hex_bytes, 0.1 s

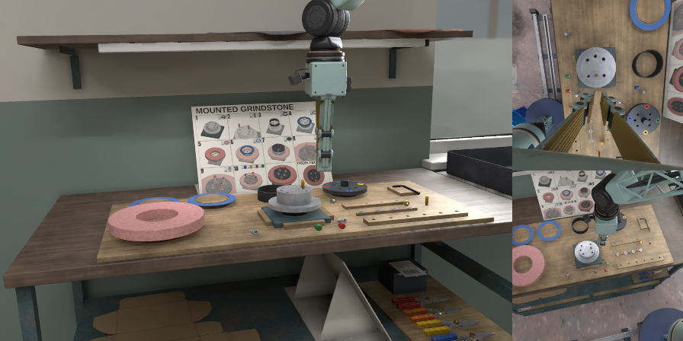R 161 232 1157, -1 100 0, -3 0 100, 16. Base. Camera 381, -1 21 98, 100 3 0

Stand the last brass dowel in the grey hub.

6A883880180F7F382DE81800800800
